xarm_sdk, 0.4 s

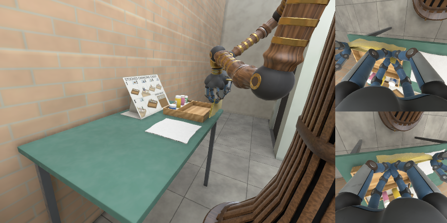R 375 -444 160, 0 35 -94, 71 66 25, 2, tips 0 -13 178, 9 -1 175, -1 9 175, -15 4 177. L 375 -256 160, 0 -33 -94, -70 67 -24, 7, tips 0 15 177, 11 3 176, -1 -11 177, -13 -3 176. Base. Camera 181 715 378, 45 -84 -31, -87 -49 4
right.set_servo_cartesian([375.4, -444.1, 159.8, 165.3, -14.1, 136.6])
right.set_gripper_position(8)
right.move_thumb(0.0, -13.0, 177.7)
right.move_index(9.5, -1.5, 174.9)
right.move_middle(-1.1, 8.5, 175.1)
right.move_ring(-14.6, 4.5, 176.8)
left.set_servo_cartesian([374.9, -256.4, 160.2, -165.9, -13.7, -136.9])
left.set_gripper_position(29)
left.move_thumb(0.0, 14.8, 177.2)
left.move_index(11.0, 2.9, 176.2)
left.move_middle(-1.2, -11.5, 177.1)
left.move_ring(-12.9, -3.3, 176.1)
base.move(0.0, 0.0, 0.0)

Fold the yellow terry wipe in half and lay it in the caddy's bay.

right.set_servo_cartesian([383.3, -506.9, 159.4, 165.3, -14.3, 137.1])
right.set_gripper_position(0)
right.move_thumb(0.0, -0.1, 169.8)
right.move_index(-4.7, -0.1, 165.9)
right.move_middle(0.0, -6.0, 166.0)
right.move_ring(3.5, 0.4, 165.8)
left.set_servo_cartesian([383.2, -318.3, 159.5, -165.6, -13.9, -136.9])
left.set_gripper_position(0)
left.move_thumb(0.0, 3.7, 170.7)
left.move_index(-5.8, -0.3, 165.2)
left.move_middle(-0.4, 6.6, 165.6)
left.move_ring(3.2, -0.3, 166.6)
base.move(0.1, 0.1, 0.0)
